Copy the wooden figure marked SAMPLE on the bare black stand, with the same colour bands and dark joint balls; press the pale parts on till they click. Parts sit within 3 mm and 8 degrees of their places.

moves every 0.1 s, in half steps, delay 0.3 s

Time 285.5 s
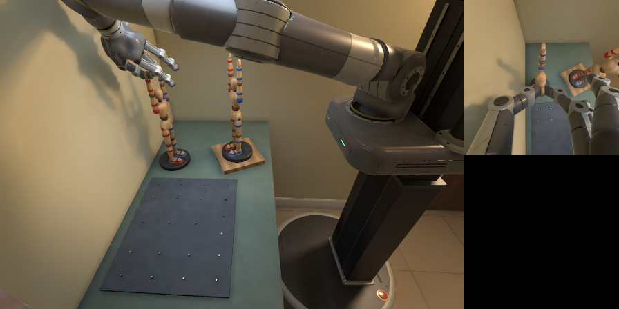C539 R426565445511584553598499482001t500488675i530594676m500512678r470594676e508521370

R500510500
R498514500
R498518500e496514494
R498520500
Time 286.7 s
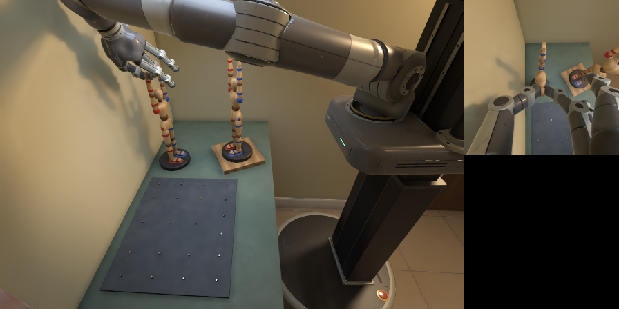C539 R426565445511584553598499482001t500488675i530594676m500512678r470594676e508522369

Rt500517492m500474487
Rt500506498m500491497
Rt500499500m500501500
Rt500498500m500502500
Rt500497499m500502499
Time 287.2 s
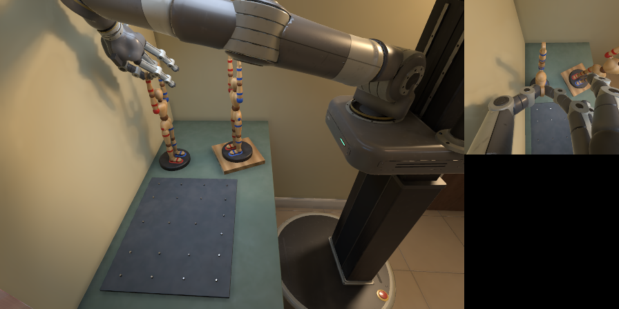C539 R426565445511584553598499482001t500487676i530594676m500512678r470594676e508522369

Rt500496499m500503499
Rt500495500i500514493m500504500r500514493
Ri500520489m500502500r500517491
R500500502i500522487m500501500r500521488
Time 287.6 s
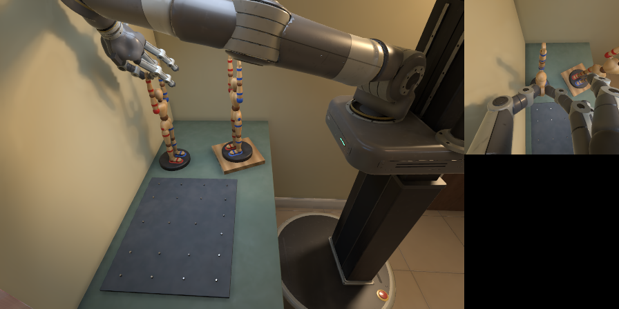C539 R426565445510584553598499482007t500484676i530594676m500515678r470594676e508522369

R500492504i500516489r500515490
R500484504i500511491r500512491
R502472500r500508493
R505464490t500495500i500505496m500504500r500506495
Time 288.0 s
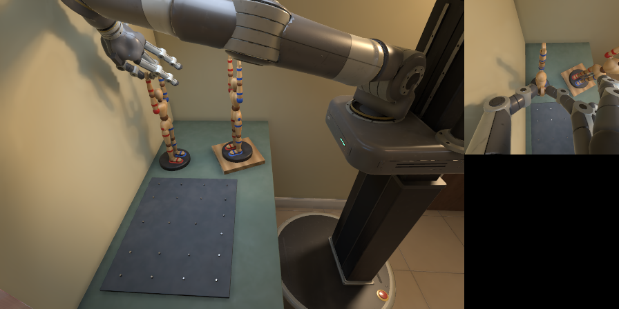C539 R426565445511584553598499482014t500480676i530616664m500518678r470614666e508522370

R511466465t500487500i500503497m500513500
R517474435t500480500i500504496m500521500
R525488408t500481500i500502498m500519500
R530500395
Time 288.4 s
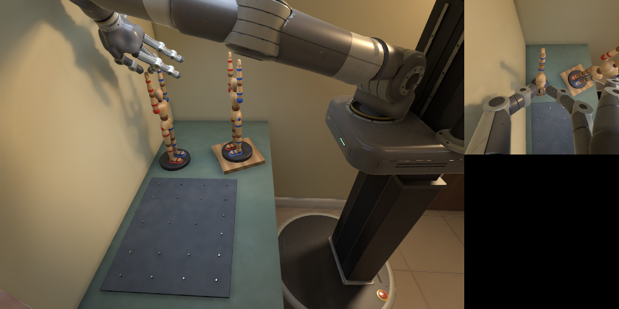C539 R427558444510584553598499482018t500478676i530622659m500520678r470624657e510518369

R539506401
R548508420
R561506459
R574504499
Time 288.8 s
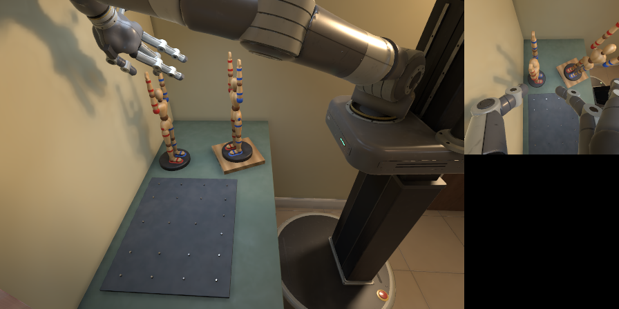C539 R433556424510584553599500483057t500459676i530625657m500540678r470625657e519516351

R587506536
R592504557e542484467
R585506562e532486478
R570508557
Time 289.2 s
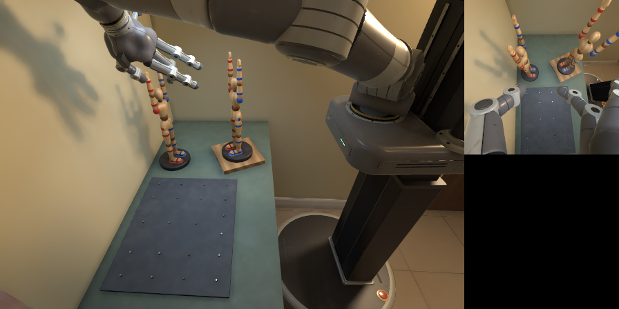C539 R447558418509584553599500483060t500457676i530625657m500541678r470625657e531512339

R550508547
R528506532
R511504515
hold
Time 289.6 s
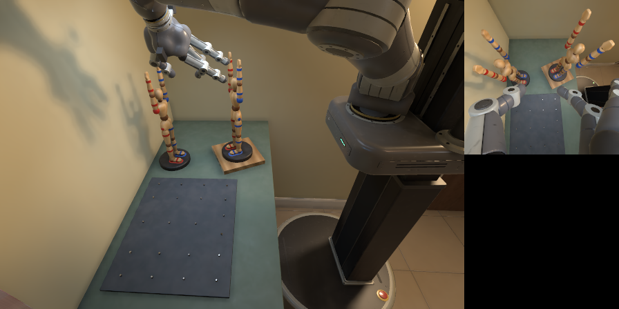C539 R464559431510584553598499483060t500457676i530625657m500541678r470625657e537508335

hold
hold
hold
hold
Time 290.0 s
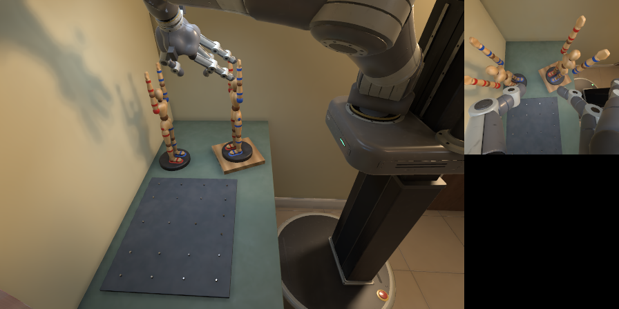C539 R467560434510584553598499482060t500457676i530625657m500541678r470625657e537508335

hold
hold
hold
hold
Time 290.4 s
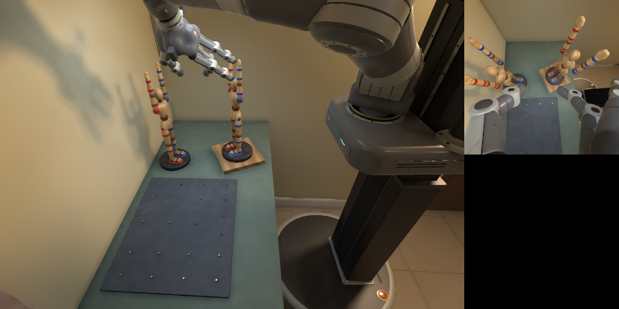C539 R467560434510584553598499482060t500457676i530625657m500541678r470625657e537508335

hold
hold
hold
hold
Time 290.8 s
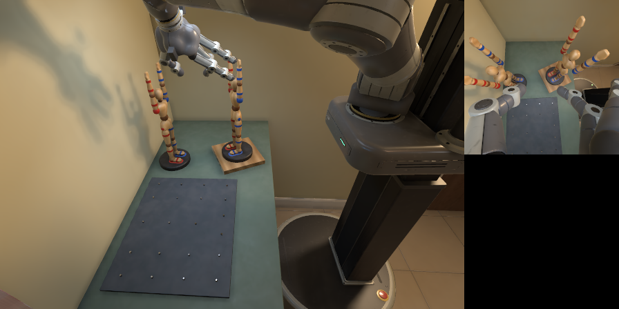C539 R467560434510584553598499482060t500457676i530625657m500541678r470625657e537508335

done
